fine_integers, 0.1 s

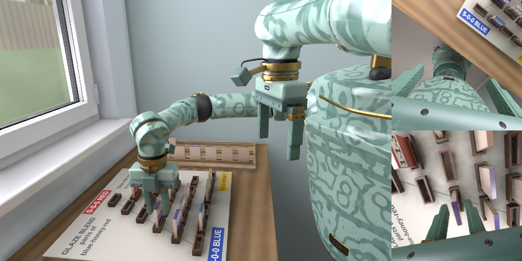R 552 -186 67, -1 -2 -100, -91 42 0, 28. L 329 -14 275, 0 0 -100, -7 -100 0, 110. Base. Camera 611 428 466, -25 -92 -31, -96 28 -4
55214,-18589,6654,16883,-26331,170,2834,32877,-1437,27517,-31390,1160,10,11000,0,0,0

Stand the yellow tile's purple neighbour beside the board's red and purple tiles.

54930,-19696,9967,17504,-25919,170,2834,32828,-1442,27536,-31390,1161,0,11000,2,10,3
